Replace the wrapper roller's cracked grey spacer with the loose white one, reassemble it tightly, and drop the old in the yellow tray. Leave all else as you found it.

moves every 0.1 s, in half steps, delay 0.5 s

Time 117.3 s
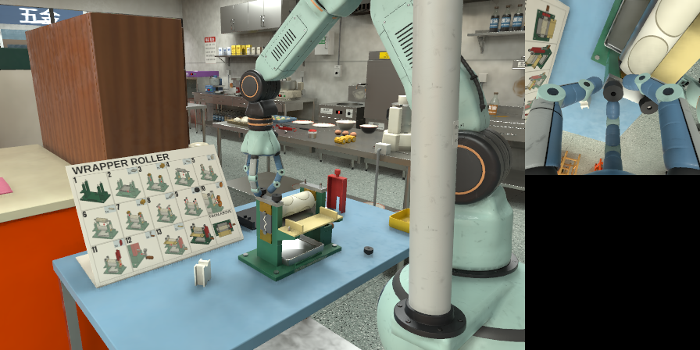C516 R501572486500600500561500421031t500477646i522510647m481512647e554456443

R500500498500612500500
R500500500502610500500
R500500500502610500500
R500500500500612500500
R500500500500612500500
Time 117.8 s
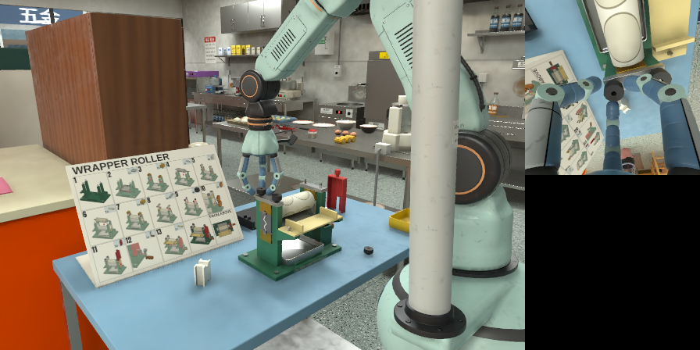C516 R501572486500600500472500404032t500476646i521512647m479512647e554456443

R500500500500612500500
R500500500500610500500
R500500500500612500500
R500500500500612500500
R500500500502612500500
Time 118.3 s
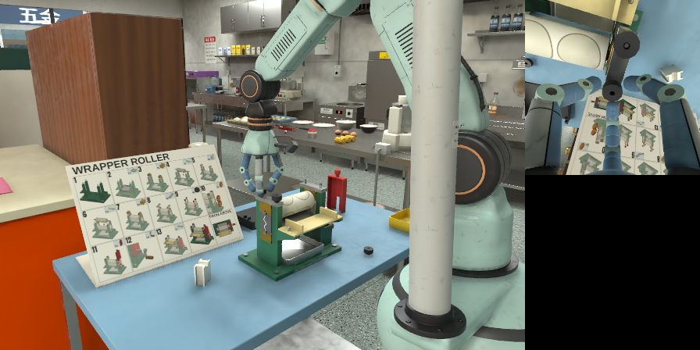C516 R501572486500600500401500486032t500476646i521512647m479512647e554456443

R500500500502610500500
R500500500500610500500
R500500500500610502500
R500500500500610500500
R500500500500614500500
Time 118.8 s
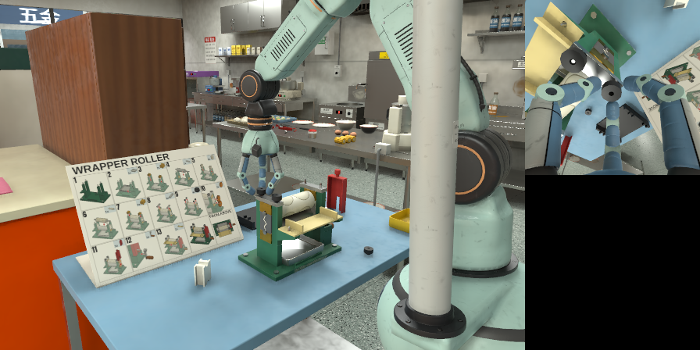C516 R501572486501600500439500579032t500476646i521512647m479512647e554456443

R500500500502612500500
R500500500502612500500
R500500500500610500500
R500500500500610500500
R500500500500610500500
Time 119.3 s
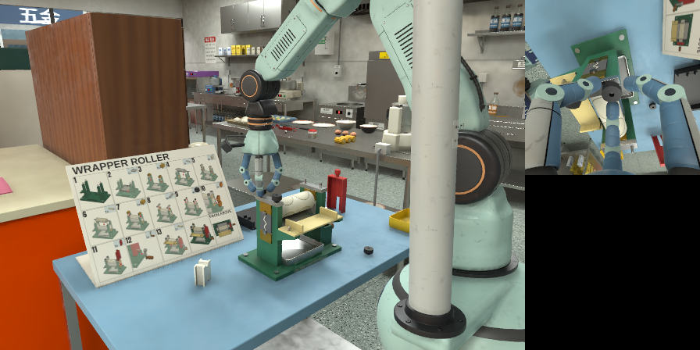C516 R501572486500600500538500593032t500476646i521512647m479512647e554456443

R500500500502610500500t500504501i495498500m505497500
R500500500502610500500
R500500500500602500500t500505500i495497500
R500500500500564500500t500506500i495497500m505497500
R500500500500522500500t500506500i500500499m500499500
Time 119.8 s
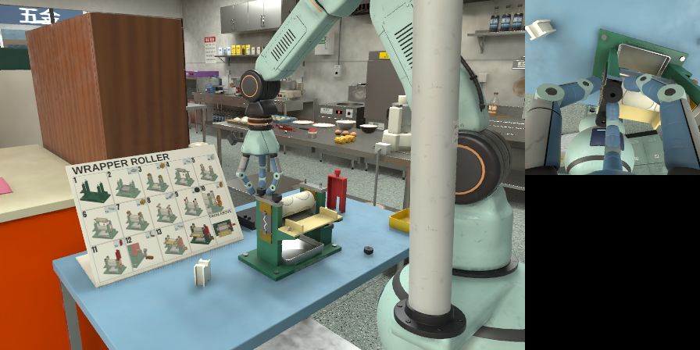C516 R501572486500600499597500524032t500476646i521512647m479512647e554456443

Rt500503500i500500499m500499499
Rt500503498i494497497m506495497
R500500500500492500500t500506496i489494495m511493494
R500500500500454500500t500508495i486492493m514492493
R500500500500412500500i487493494
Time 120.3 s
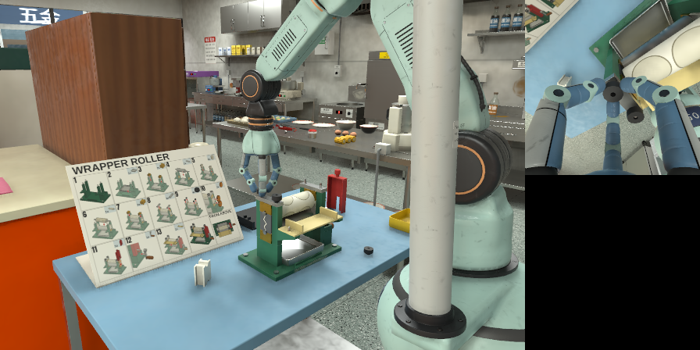C516 R501572486500600500590500456022t500483648i517510647m483511648e554456443

R500498500500392500500m513494494
R500498500500390500500
R500500502500388500500i489493495
R498498501500388500500
R498498501500388500500m514495494
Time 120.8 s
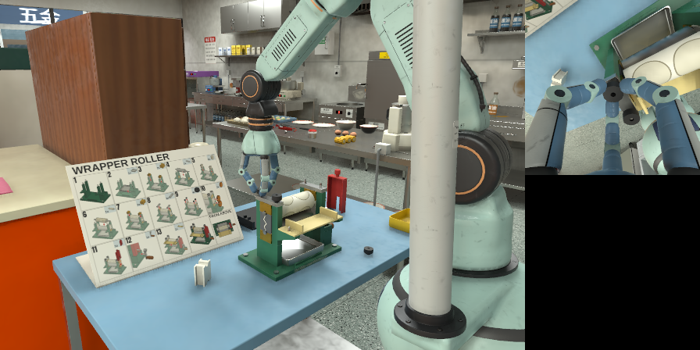C516 R501572486500600500600500499020t500483646i515509646m484509647e554456443

R500500502500388500500
R500500502498388500500
R498498501498388500500
R498498501500388500500t500509496i490493495m515496494
R500500500500390500500
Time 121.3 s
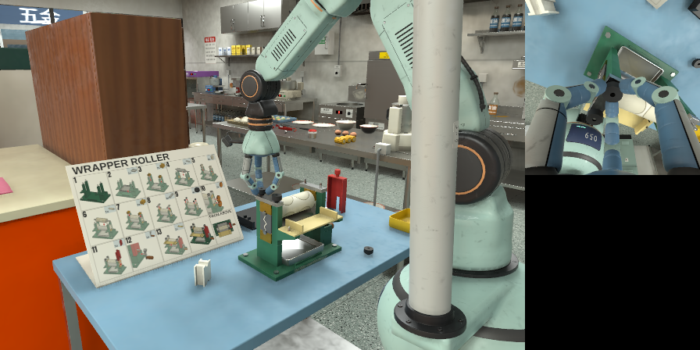C516 R501572486500600500560500580020t500483646i515509646m483509647e554456443

R498500500500390500500
R498500501498386500500
R498498501498390500500
R498500501500388500500
R498500500500390500500
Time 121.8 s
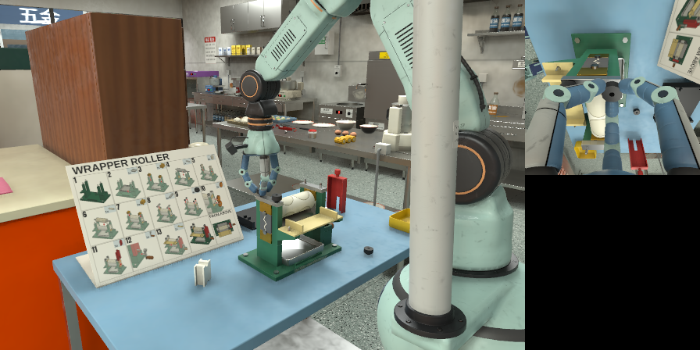C516 R501572486500600500452500588020t500482646i515508647m484509647e554456443

R498498500500388500500m513497494
R498500500500388500500
R498500500500388500500
R498500500498388500500
R498500500498390500500
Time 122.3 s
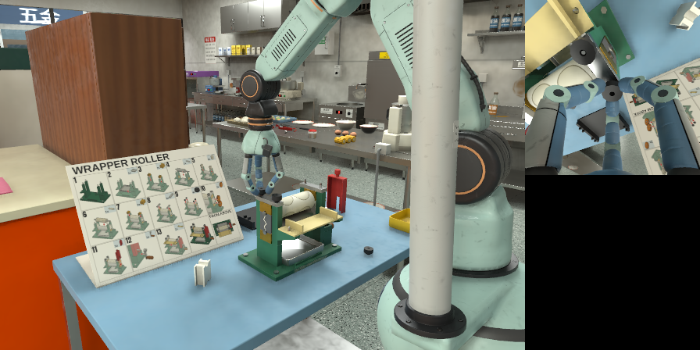C516 R501572486500600500401500513020t500482646i516508647m485509647e554456443

R498500500500388500500
R500500500500386500500
R500498500500386500500m511495495
R500500500500388500500t500507497i490496496m508496496
R500500500500388500500t500502499i497498499m503499499
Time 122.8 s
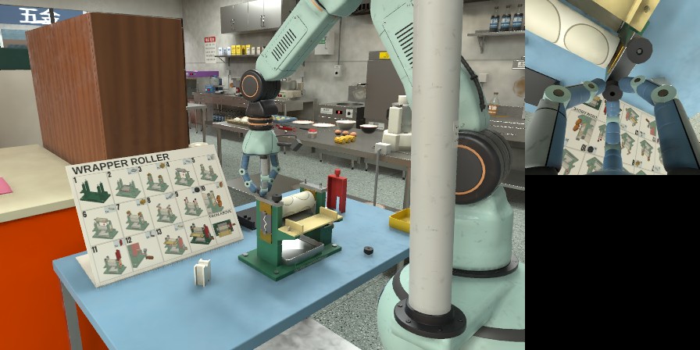C516 R501572486500600500447500415020t500482646i517508647m486510647e554456443

R500500500500398500500t500498500i501500500m499501500
R498500500500436500500t500496500i503501500m498502500
R500500500500476500500t500495500i505502500m497503500
Rt500495500i504502499m496502499
hold
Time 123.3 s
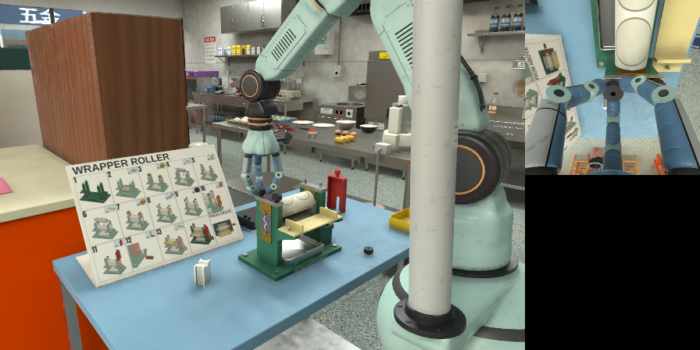C516 R501572486500600500538500408020t500483646i517509647m485510647e554456443

R500500500500508500500i500501500m498500500
R500500500500546500500
R500500500500588500500i499501500
R500500500500608500500
R500500500502610500500
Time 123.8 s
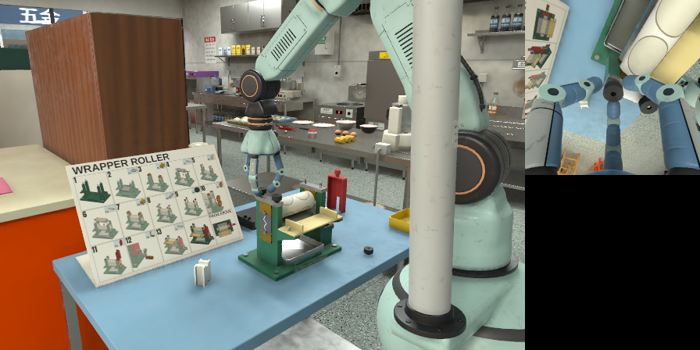C516 R501572486500600500563500422032t500476646i522511646m480513646e554456443

R500500500502612500500
R498500500500612500500
R498500500500614500500
R500500502500610500500
R500500500500610500500
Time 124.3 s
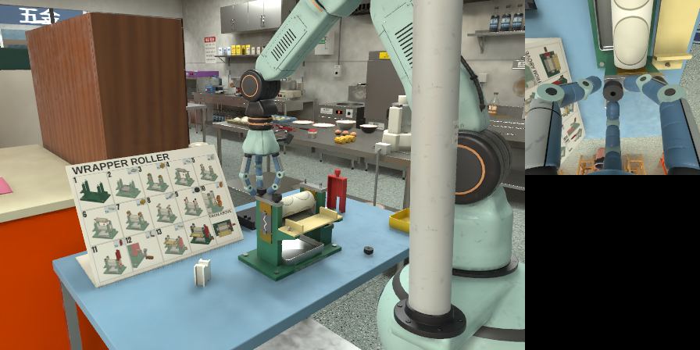C516 R501572486500600500493500400032t500476646i521512647m480513647e554456443

R500500500500612500500
R500500500500612500500
R500500500500612500500
R500500500500610500500
R500500500502610500500
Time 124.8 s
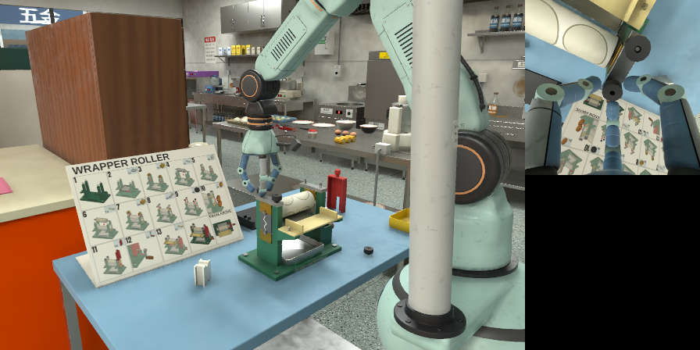C516 R501572486500600500410500456032t500476646i521512647m480513647e554456443

R502500500502612500500
R500500500500610500500
R500500500500612500500
R500500500500612500500
R500500500500612500500
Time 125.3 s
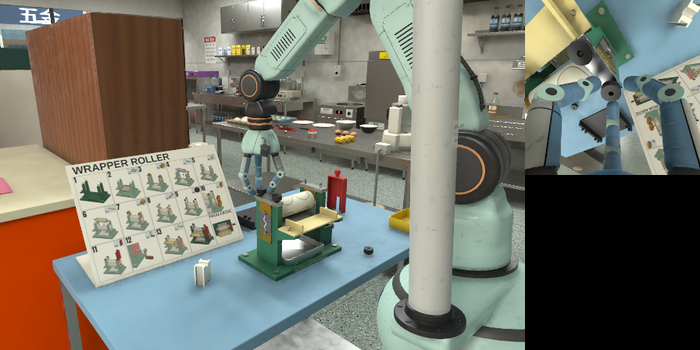C516 R501572486500600500423500564032t500476646i521512647m480513647e554456443

R500500500502612500500
R500500500502610500500
R500500500500612500500
R500500500500612500500
R500500500502610500500
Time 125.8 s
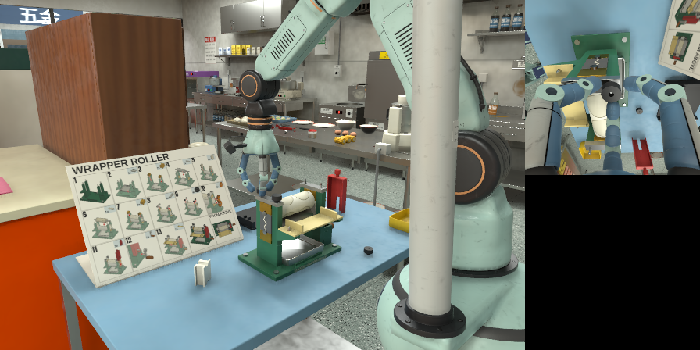C516 R501572486500600500517500599032t500476646i521512647m480513647e554456443

R500500500502610500500
R500500500500612500500t500504500i496497500m504497500
R500500500500612500500
R500500500502604500500t500504500i496497500m505497500
R500500500502566500500t500504501i495498500m501499500
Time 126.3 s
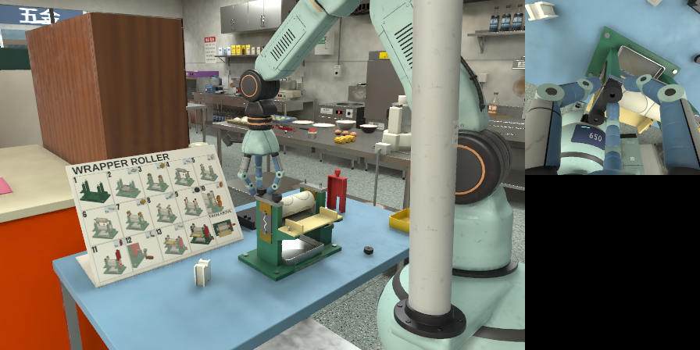C516 R501572486500600500589500545032t500476646i521512647m480513647e554456443

R500500500500522500500t500504500i495498500
Rt500505500i499500499
Rt500502499i497499498m503498498
R500500498500492500500t500504498i493496496m508495496
R500500498500454500500t500507496i488493494m512493494
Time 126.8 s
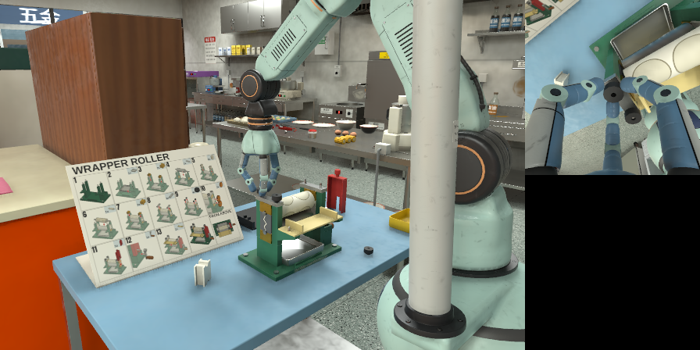C516 R501572486500600500590500456023t500481647i517509647m483510647e554456443

R500500500500414500500t500506497i490495496m509495496
R500498500500394500500
R500498500500390500500t500507497i490494496m511496496
R500500500498392500500t500508497i489493495m512495495
R500498500498390500500t500509496i489493494m513495494
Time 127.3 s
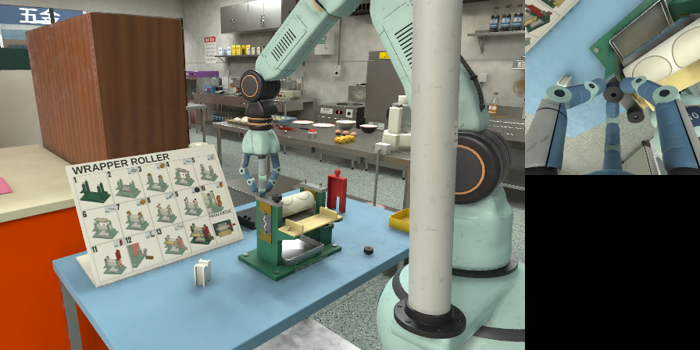C516 R501572486500600500595500469020t500483647i516509646m484509646e554456443

R500498500500390500500
R500500500500388500500
R500500502500390500500m513496494
R500498502498388500500
R500498502498388500500
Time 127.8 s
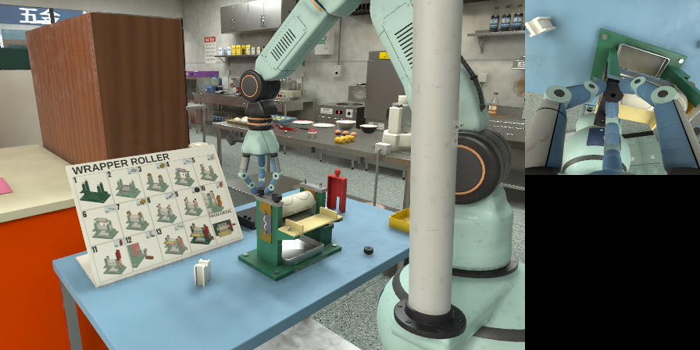C516 R501572486500600500577500564019t500483646i515509647m483509647e554456443

R500500502500390500500
R500500502500392500500
R500498502500390500500
R497498503500390500500
R497500503500392500500
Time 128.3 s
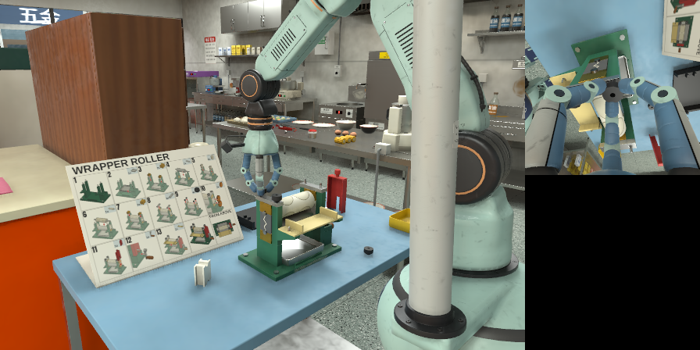C516 R501572486500600500474500597019t500482647i515508646m484508646e554456443

R498498501498390500500
R498498501498390500500
R498498501500392500500
R498496501500390500500
R498496500500390500500i487497495m510495496
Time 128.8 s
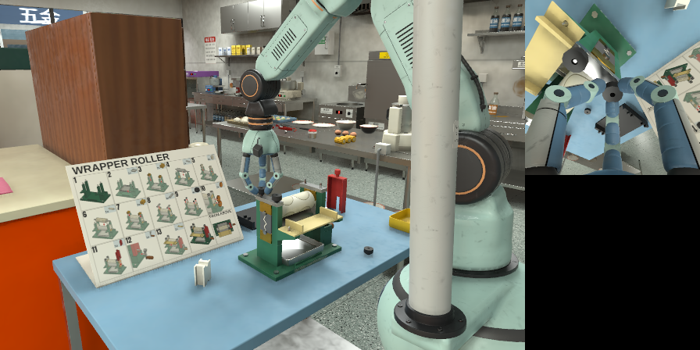C516 R501572486500600500407500537019t500482647i516507646m485509646e554456443

R498498500500398500500
R498498500500436500500
hold
Ri487495494m510494495
hold
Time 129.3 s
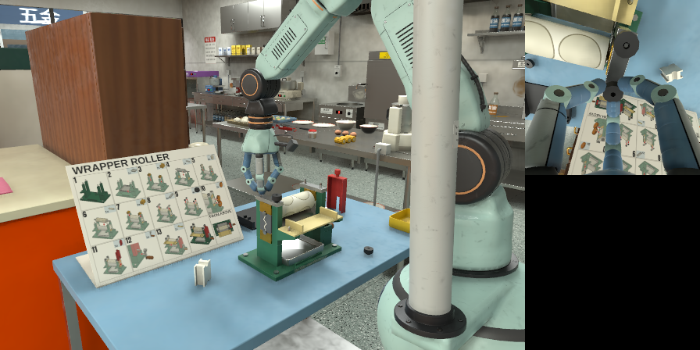C516 R501571486500600500427500432019t500483646i516507647m485510646e555455443

R498498500
R498488500
R498476500
R494468499500508502500
R486468497500516500500t500507497i488497495m509494495
R466478494500528500500t500505498i490498496m507495496
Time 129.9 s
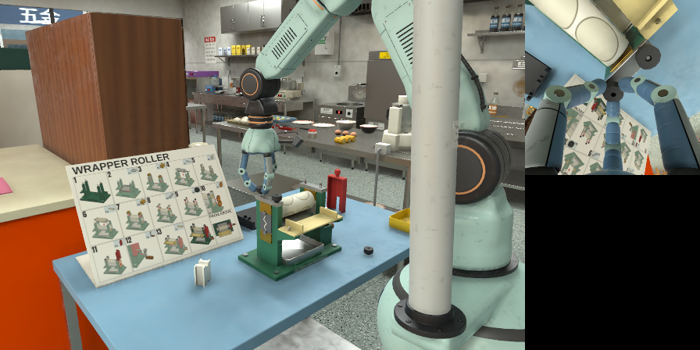C516 R501570486500600500441501419019t500483646i516508647m485510647e555455443

R443494490500540500500
R423518488500556500500t500506498i490496496m509495496
R414540483500570500500t500507497i489495495m511495495
R417562484500580502500t500508496i488494494m512494494
R433578488500584502500m513494494
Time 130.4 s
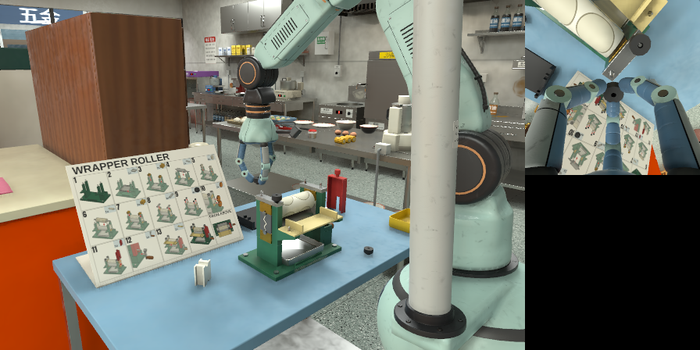C516 R497564485500600501432500427020t500483646i516509647m484510647e556454441

R451594490500590502500
R468600494501590502500
R484604498501588502500t500507497
R492606498501584502500
R498600500500570502500
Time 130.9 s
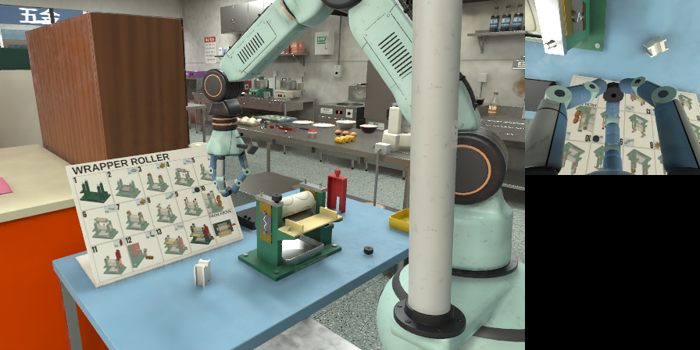C516 R477576481501600500401501484019t500484646i515509647m484510647e539465446

R500594500500560500500
R502574500502542500500
R502556500501526502500
R502536500500512502500
R500524500500504500500t500504498i492496496m508496496
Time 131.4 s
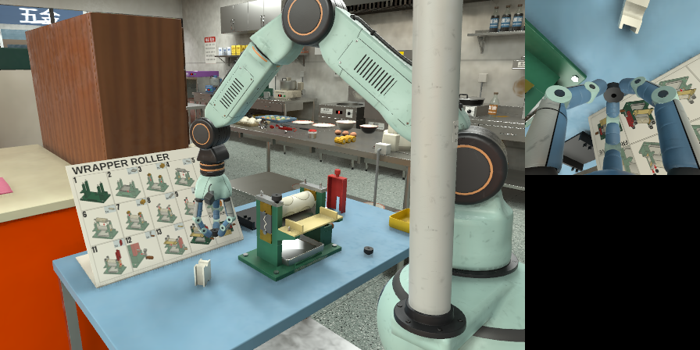C516 R472603480500600500418501558019t500484646i515509647m484510647e526480452

R500512500t500501500i497499499m503499499
Rt500499500i501501500m499501500
Rt500497500i503502500m497502500
Rt500495500i504503500m496502500
Rt500493500i506504500m494503500
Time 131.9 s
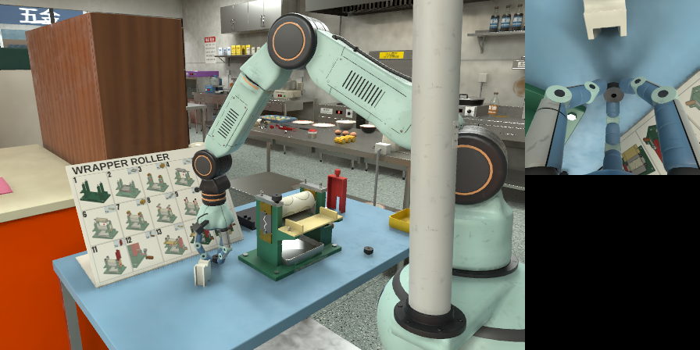C516 R472617481500600500434500575019t500484646i515509647m484510647e521488455

Ri504503500m496502500
Ri503501500m498501500
Ri501500500
Rm500499500
hold
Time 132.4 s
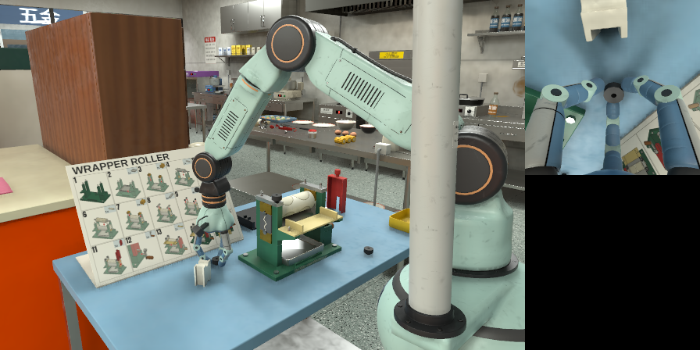C516 R472618481500600500434500575030t500478646i520512647m480512647e521488455

hold
R500474500500504500500t500498501i501501500m499501500
R500442500500514500500
R500410500500538500500t500498500
R500390500500566500500
R504380499500586500500
R513380499500596500500
R528386496500600500500
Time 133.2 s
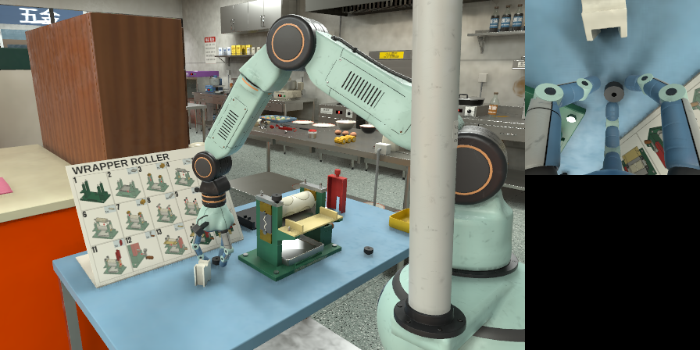C516 R472614481500600500436500576036t500474647i523513647m477513647e523485454

R543398494500600498500
R562414492499600498500
R578430492498598500500
R593442490500598500500
R606452486500598498500
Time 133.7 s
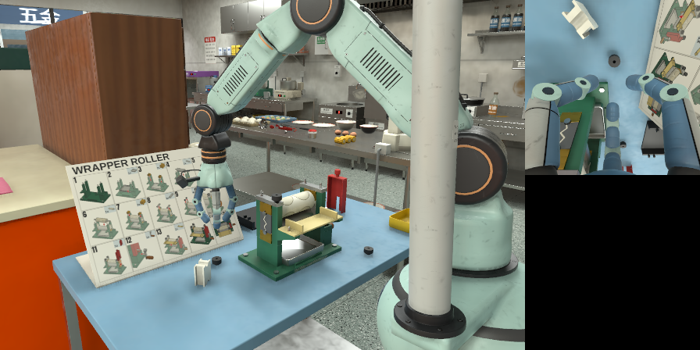C516 R474584480499600500501500600038t500473647i523514647m477514647e537467446

R598474485499580498500
R583494487499562498500
R553518494500544498500
R525532498500528498500
R508526500500514498500
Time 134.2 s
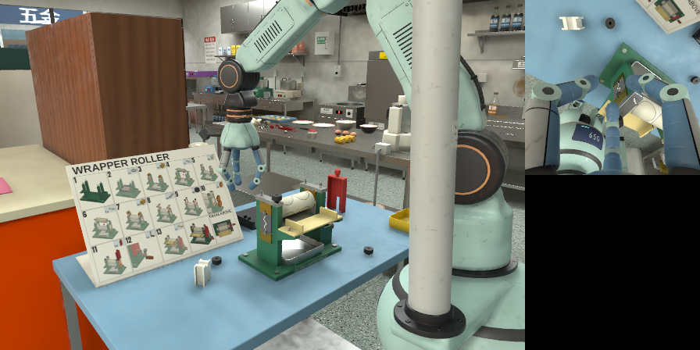C516 R497562477499600500586501552038t500473647i523514647m477514647e558452437

R502510500
R500502500500500500500
hold
R500502500
R500514500
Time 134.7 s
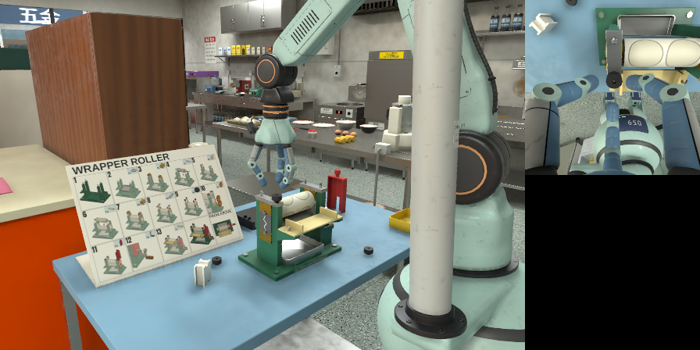C516 R510566475500600500599500517038t500473647i523514647m477514647e564449434

R500530500500502500500
R500532500
R500526500
hold
R500504500
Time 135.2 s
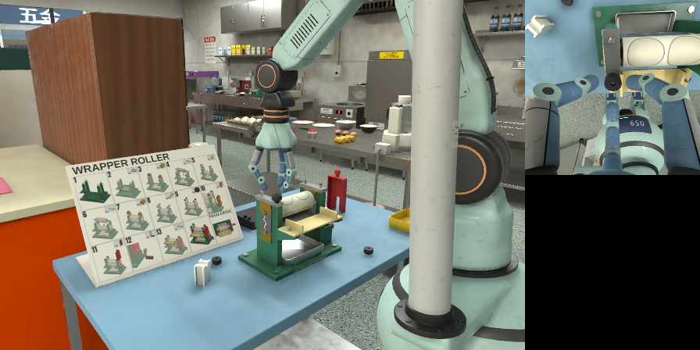C516 R510566475500600500599500516038t500473647i523514647m477514647e564450435

R500500500
Rt500505500i495497500m505497500
hold
Rt500505500i495497500m505497500
Rt500505500i495497499m505497499
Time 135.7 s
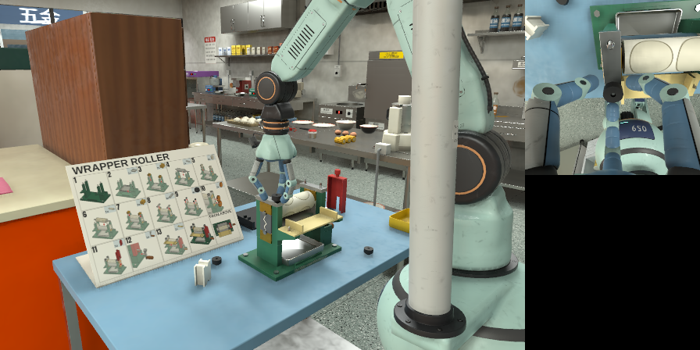C516 R510573475500600500599500515038t500473647i523514647m477514647e561451437

Rt500505500i495497500m505497500
Rt500505500i495497500m501499500
Rt500505500i500499500
Rt500501500i498498499m503498499
Rt500503498i493496496m508495496
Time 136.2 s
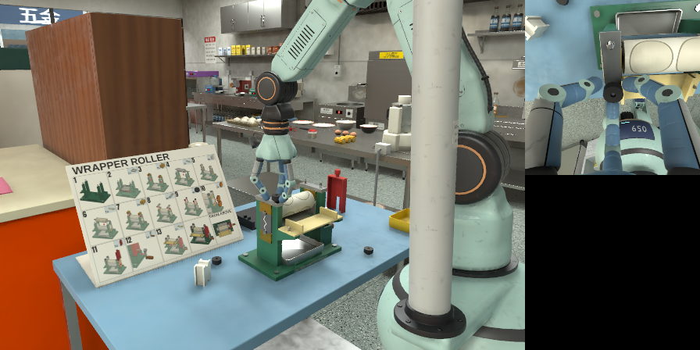C516 R510573475500600500599500515026t500479647i518511647m482511647e561451437

Rt500506496i489493494m512493494
Rt500507496i489493494m512493494
Rt500505498i491495496m510495496
hold
Rm510496496
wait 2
R500500500498454500500t500508497i487493494m513494494
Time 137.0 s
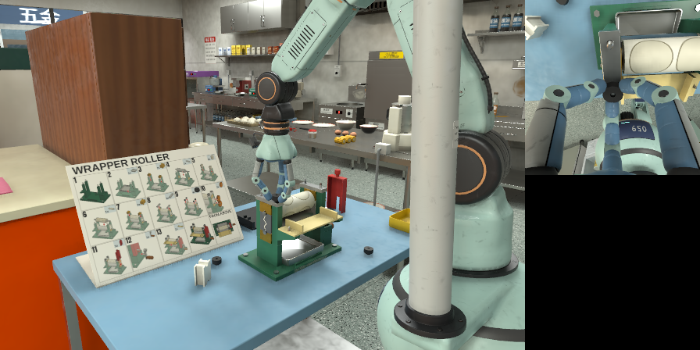C516 R510573475500600500599500515020t500483646i515509647m483509647e561451437

R500500500498410500500t500510496i486492493m515493493
R500500500500394500500t500510495i485491492m517493492
R500500500500392500500t500512494i484489490m519492490
R500500500500392500500t500513493i482488489m521491489
R500500502500392500500t500514493i481488488m522491488
R500500502500392500500
R498500501498390500500
R498498501498392500500
